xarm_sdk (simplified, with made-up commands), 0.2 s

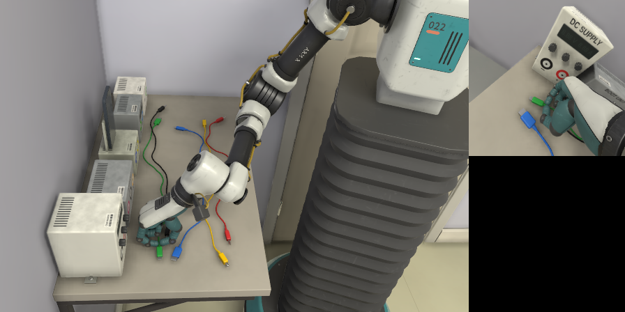R 367 -473 -2, 12 4 -99, 40 -92 1, 0, tips 18 36 106, 19 52 107, 6 44 68, -10 41 60, -21 40 55. Base. Camera 902 -212 786, -74 -15 -65, -27 96 9
arm.set_servo_cartesian([367.0, -473.5, -1.8, 179.3, -7.4, 23.9])
arm.set_gripper_position(0)
arm.move_thumb(17.6, 36.2, 105.5)
arm.move_index(19.2, 51.9, 107.1)
arm.move_middle(6.5, 43.6, 68.1)
arm.move_ring(-9.6, 40.9, 60.2)
arm.move_little(-21.2, 40.0, 54.7)
base.move(0.0, 0.0, 0.0)

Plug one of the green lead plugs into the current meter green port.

arm.set_servo_cartesian([366.5, -474.2, 5.7, 179.3, -7.3, 23.9])
arm.move_thumb(17.9, 39.0, 104.2)
arm.move_index(19.6, 49.1, 105.7)
arm.move_middle(6.5, 44.5, 66.2)
arm.move_ring(-10.6, 41.9, 59.2)
arm.move_little(-21.0, 40.5, 54.2)
base.move(0.1, 0.0, 0.0)
